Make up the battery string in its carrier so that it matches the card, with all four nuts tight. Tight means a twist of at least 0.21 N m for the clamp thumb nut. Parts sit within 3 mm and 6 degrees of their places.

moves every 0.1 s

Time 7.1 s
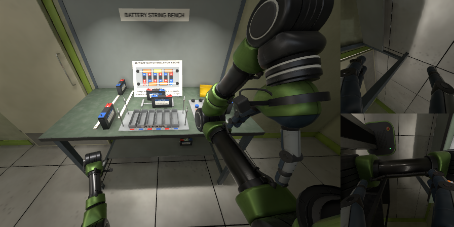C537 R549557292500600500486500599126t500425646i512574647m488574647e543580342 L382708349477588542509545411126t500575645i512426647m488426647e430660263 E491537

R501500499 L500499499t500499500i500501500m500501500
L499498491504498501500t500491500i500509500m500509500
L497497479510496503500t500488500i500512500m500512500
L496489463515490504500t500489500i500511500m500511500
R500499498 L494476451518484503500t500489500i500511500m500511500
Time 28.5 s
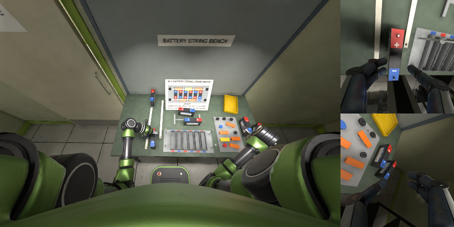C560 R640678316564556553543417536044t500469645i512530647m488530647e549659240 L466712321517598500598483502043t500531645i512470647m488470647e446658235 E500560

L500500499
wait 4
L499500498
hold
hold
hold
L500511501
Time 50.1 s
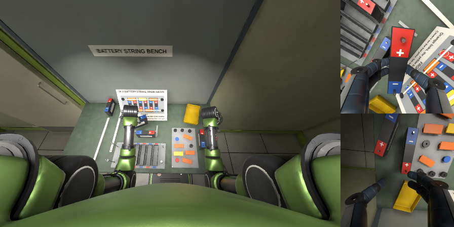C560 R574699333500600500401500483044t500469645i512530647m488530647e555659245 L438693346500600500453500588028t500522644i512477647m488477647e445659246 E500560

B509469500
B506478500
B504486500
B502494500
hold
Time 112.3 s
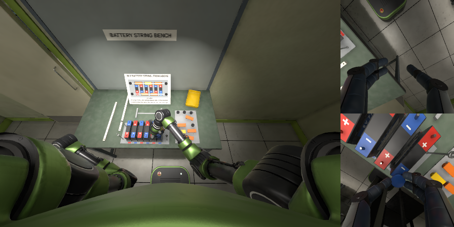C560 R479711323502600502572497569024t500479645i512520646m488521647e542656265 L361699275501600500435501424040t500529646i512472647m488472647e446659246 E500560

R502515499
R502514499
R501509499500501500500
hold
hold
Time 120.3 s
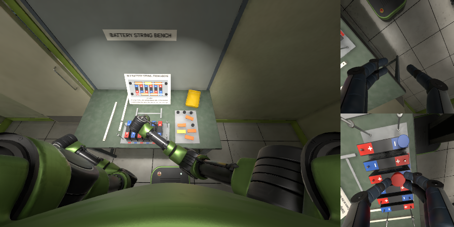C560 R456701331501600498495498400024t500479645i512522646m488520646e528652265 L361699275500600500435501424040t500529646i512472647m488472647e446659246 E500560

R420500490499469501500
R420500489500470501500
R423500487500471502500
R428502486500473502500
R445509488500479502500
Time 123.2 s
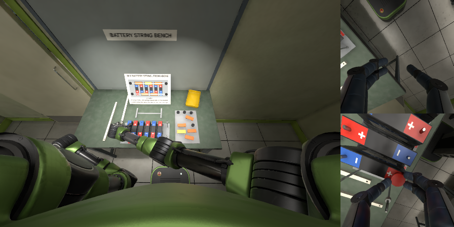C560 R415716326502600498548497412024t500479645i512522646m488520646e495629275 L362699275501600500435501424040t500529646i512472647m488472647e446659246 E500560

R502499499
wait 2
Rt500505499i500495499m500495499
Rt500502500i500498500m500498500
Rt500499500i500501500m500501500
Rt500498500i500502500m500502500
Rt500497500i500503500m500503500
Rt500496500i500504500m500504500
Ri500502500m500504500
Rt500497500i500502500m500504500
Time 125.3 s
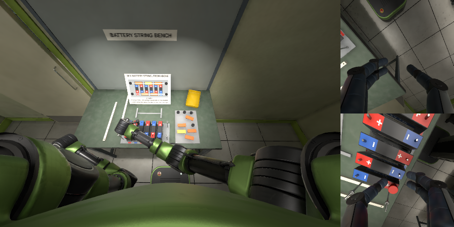C560 R433705328501600498545498411040t500471645i512528647m488528647e513644270 L362699275501600500435501424040t500529646i512472647m488472647e447659246 E500560

R586496511500506500500
R587496511500507500500
R586496511500509500500
R586497512500510499500
R585497512501511499500
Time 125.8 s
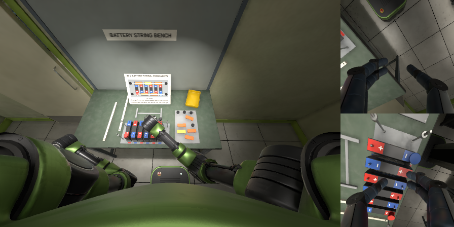C560 R471703333500600499533499406040t500471645i512528647m488528647e539656261 L361699275501600500435501424040t500529646i512472647m488472647e446659246 E500560

R585498512501512499500
R583501512501513499500
R578513513500513499500
R573527513500514499500
R571540511501514499500
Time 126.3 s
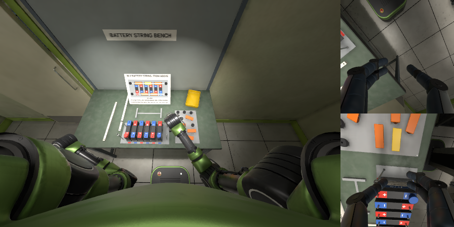C560 R506708339500600499514499401040t500471645i512528647m488528647e553659250 L361699276501600500435501424040t500529646i512472647m488472647e445659246 E500560

R568546508501514500500
R558546504501512500500
R545543501501510500500
R527536499501506499500
R513527499
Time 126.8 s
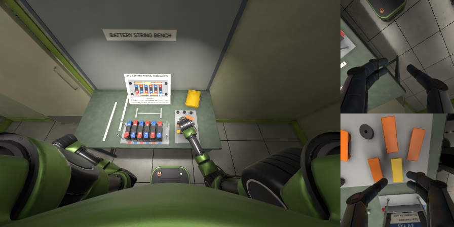C560 R526727341499600499499499400040t500471645i512528647m488528647e557659244 L361699276500600500435501424040t500529646i512472647m488472647e445659246 E500560

R503517499
R501510499
R500504499
hold
hold
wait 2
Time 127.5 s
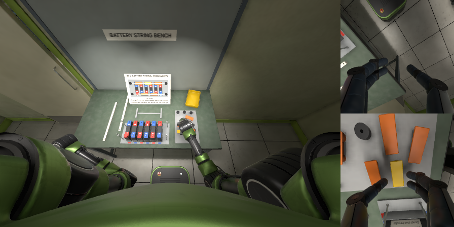C560 R527731341500600500498500400040t500471645i512528647m488528647e557659244 L361699276500600500435501424040t500529646i512472647m488472647e446659246 E500560

R500500500
hold
hold
hold
R500508498
R499517498
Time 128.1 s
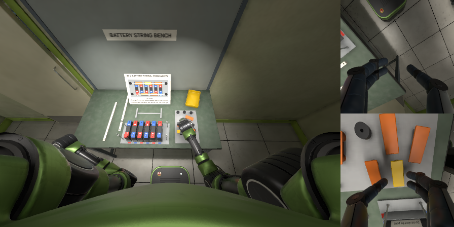C560 R527732341500600500498500400040t500471645i512528647m488528647e557659244 L361699276500600500435501424040t500529646i512472647m488472647e446659246 E500560

R499523498
R500521499t500504500i500496500m500495500
R500514499t500505500i500495500m500494500
R501507499t500505500i500495500
Rt500505500i500495500m500494500
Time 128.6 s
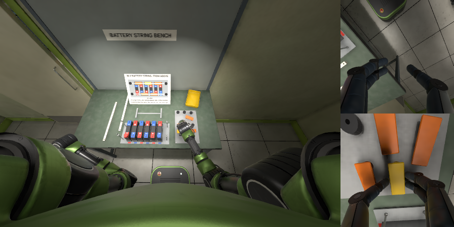C560 R526740341500600500498500400031t500475645i512524647m488523647e556659246 L361699276500600500435501424040t500529646i512472647m488472647e446659246 E500560

R501499499t500505500i500495500m500494500
Rt500503499i500498499m500497499
R501497499t500509497i500494498m500493497
R501493499t500515494i500489496m500489495
R501487499t500516494i500488496m500488496
R500477499t500516494i500487496m500487496
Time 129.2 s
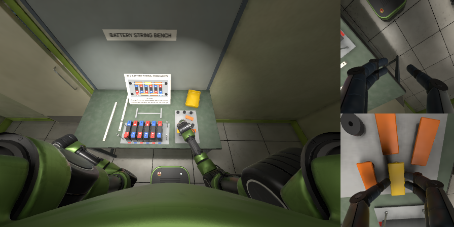C560 R526737341500600500498500400027t500478645i512522646m488521646e556659245 L361699276500600500435501424040t500529646i512472647m488472647e446659246 E500560

R500470499t500515495
R500476499
hold
R501497499
hold
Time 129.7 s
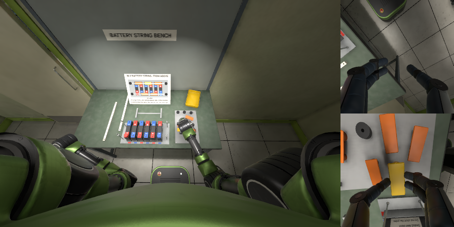C560 R526729341500600500498500400027t500478645i512522646m488521646e557659244 L361699276500600500435501424040t500529646i512472647m488472647e446659246 E500560

R501499499
R500498499
R495491500
R488481501500499500500
R475466505500498500500
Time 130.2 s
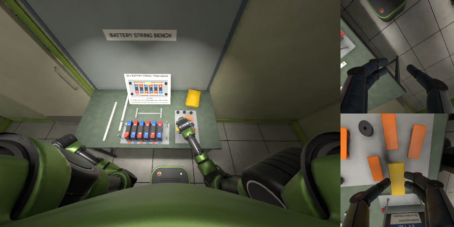C560 R523725341500600500499500400027t500478645i512522646m488521646e557659244 L361699276500600500435501424040t500529646i512472647m488472647e445659246 E500560

R464454506500497500500
R454446507500496500500
R449444506499496500500
R442453507499497500500
R436466509499497500500
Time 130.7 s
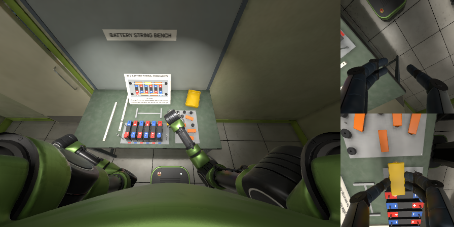C560 R501703345501600500504500400027t500478645i512522646m488521646e550658254 L361699276500600500435500424040t500529646i512472647m488472647e446659246 E500560

R430481510
R425491511499499500500
R423498512499501500500
R422501512499502500500
R425502512499503500500
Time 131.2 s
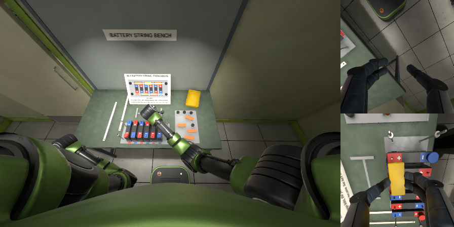C560 R467701351502600498504498400027t500478645i512522646m488521646e531651272 L361699275500600500435500424040t500529646i512472647m488472647e446659246 E500560

R431503511499504501500
R447510508500504501500
R464516505
R482520502
R494518500
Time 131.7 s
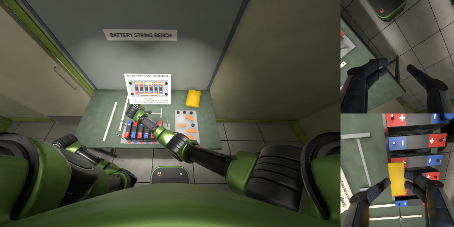C560 R448707354502600497500497400027t500478645i512522646m488521646e513639282 L362699275501600500435501424040t500529646i512472647m488472647e447659246 E500560

R500513499
R502508499
hold
R501501499
hold
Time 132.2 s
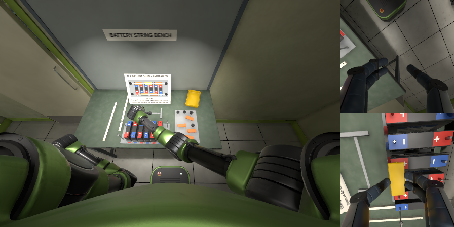C560 R448710354501600497500497400027t500478645i512522646m488521646e512638283 L361699275501600500435501424040t500529646i512472647m488472647e446659246 E500560

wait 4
R502499499
hold
hold
R502500498
R503503498
R503507498
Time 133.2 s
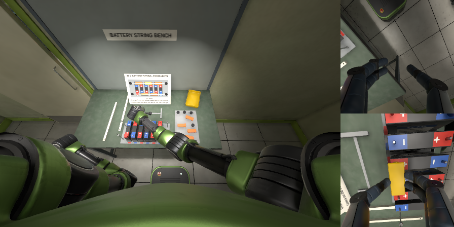C560 R448711354501600497500497400027t500478645i512522646m488521646e512639283 L361699275501600500435501424040t500529646i512472647m488472647e446659246 E500560

R502510499
R501511499
R501511499
R501508499
hold
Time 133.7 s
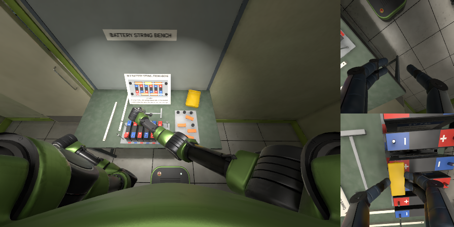C560 R448716354501600497500497400027t500478645i512522646m488521646e512638283 L361699275501600500435501424040t500529646i512472647m488472647e446659246 E500560

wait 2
Rt500507498i500493498m500493498
Rt500501500i500499500m500499500
Rt500499500i500502500m500502500
Rt500498500i500503500m500503500
Rt500497500i500504500m500504500
Rt500497500
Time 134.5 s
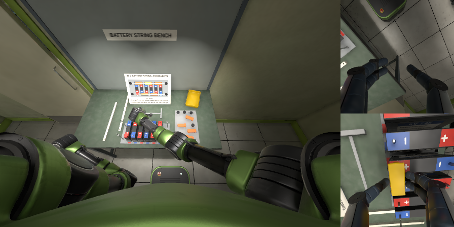C560 R448716354501600497500497400034t500475645i512526647m488525647e511638284 L361699275501600500435501424040t500529646i512472647m488472647e446659246 E500560

Rm500503500
Rt500498500
R501493499
R502482499
R508474497t500499500i500501500
R519472493
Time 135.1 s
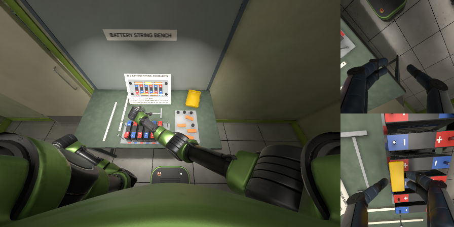C560 R449711354501600498500498400039t500472645i512527647m488528647e513639282 L361699275501600500435501424040t500529646i512472647m488472647e446659246 E500560

R538477488
R558483483500499500500
R573488479
R581490476500500500500
R582492476500501500500
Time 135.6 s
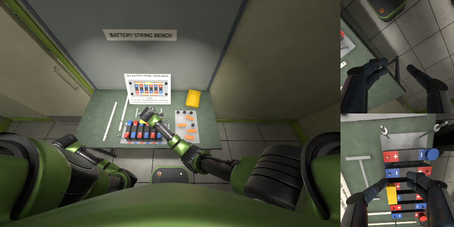C560 R473703347500600498501498400039t500472645i512528647m488528647e534653269 L361699275501600500435501424040t500529646i512472647m488472647e446659246 E500560

R582495476500503500500
R580503478500504499500
R579515481501506499500
R579526484501507499500
R578531484501509500500
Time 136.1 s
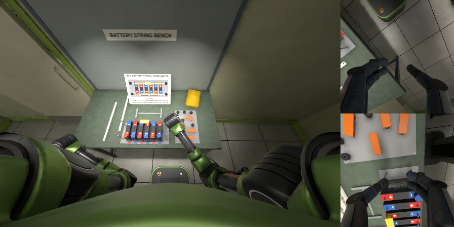C560 R508707338500600499494499400039t500472645i512528647m488528647e554659249 L361699276501600500435501424040t500529646i512472647m488472647e446659246 E500560

R577532480500510500500
R575532476500511500500
R566533476501511499500
R551535479501509499500
R532533485501507499500
